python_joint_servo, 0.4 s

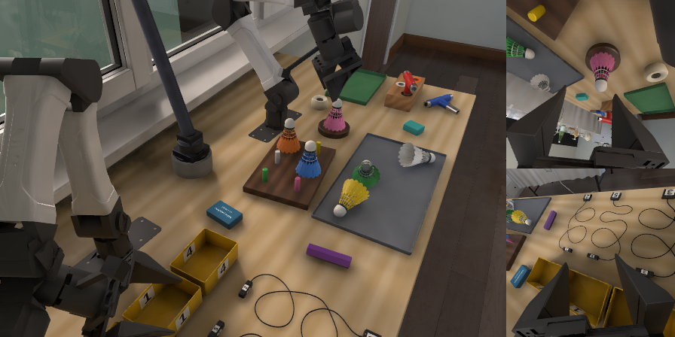R joints -57 -5 136 60 37 89, 302 -373 113, 60 54 -59, 55 -82 -18, 75. L joints -2 -41 127 72 106 38, 203 324 139, 34 28 -90, -67 74 -3, 75. Camera 600 -590 624, -46 65 -60, 82 57 0
right.servo_j([-0.991, -0.080, 2.373, 1.047, 0.643, 1.553])
right.gripper.move(0.075)
left.servo_j([-0.029, -0.718, 2.222, 1.264, 1.846, 0.664])
left.gripper.move(0.075)

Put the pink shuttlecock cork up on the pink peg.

left.servo_j([-0.213, -0.727, 2.232, 1.263, 1.846, 0.649])
